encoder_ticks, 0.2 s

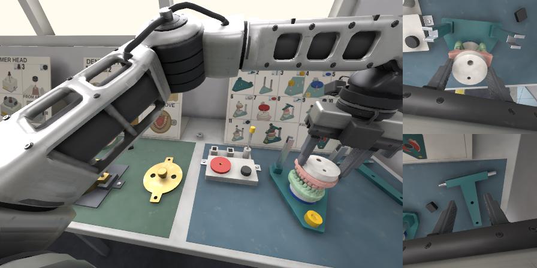R joints 93 34 -75 56 82 -105 -5, 574 -292 69, 0 0 -100, 44 -90 0, 50. L joints 114 -8 -95 69 115 -91 75, 405 -112 114, 0 0 -100, -2 -100 0, 59. Torso joints 237. Base. Camera 121 36 328, 75 33 -57, 40 -91 0
3102,2438,1192,2686,2986,857,1994,50,3346,1960,968,2832,3359,1009,2896,59,237,0,0,2048

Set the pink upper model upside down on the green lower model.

3102,2438,1192,2686,2987,858,1994,50,3342,1961,966,2839,3356,1014,2900,49,237,0,0,2048
